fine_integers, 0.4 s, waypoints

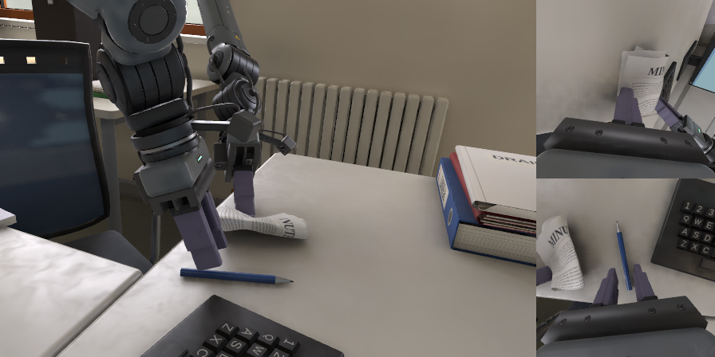R 478 -163 40, 35 4 -94, 13 -99 0, 29. L 482 -2 16, 27 -72 -64, 23 -60 77, 0. Base. Camera 599 -557 291, -14 92 -36, 98 18 7
47792,-16347,4000,-30661,-1936,-5540,2944,48232,-159,1634,22335,4123,1908,0,0,0,0

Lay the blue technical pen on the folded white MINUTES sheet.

47732,-16432,1990,-30676,-1868,-5534,2944,48185,-127,1535,22369,4137,1900,0,-9,-8,-6
